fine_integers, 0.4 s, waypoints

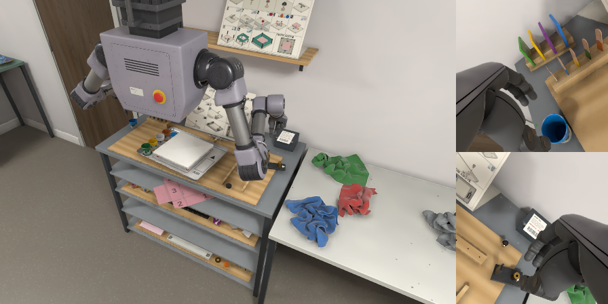R 381 -330 252, -9 0 -100, 100 0 -9, 21, tips 15 29 124, 22 65 125, 5 65 125, -11 40 66, -27 38 59. L 440 581 125, 0 0 -100, -100 6 0, 57, tips 15 -11 124, 24 -83 125, 5 -83 125, -11 -40 66, -27 -38 59. Base. Camera -763 -566 1019, 73 30 -61, 39 -92 2
38103,-32976,25175,-21714,-21748,953,2132,1485,2875,12424,2208,6501,12500,500,6513,12531,-1129,3988,6599,-2708,3776,5914,44032,58083,12540,21511,-22847,42,5700,1481,-1079,12424,2375,-8274,12506,500,-8283,12545,-1130,-3993,6561,-2706,-3766,5918,0,0,0

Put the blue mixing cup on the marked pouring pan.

38104,-32982,25181,-21713,-21749,953,2113,1464,2835,12447,2166,6567,12511,500,6561,12500,-1157,4038,6579,-2738,3778,5866,44169,57999,8767,21565,-22916,-114,6089,1481,-879,12424,2375,-8474,12506,500,-8483,12545,-1154,-4008,6528,-2747,-3811,5860,2,2,0
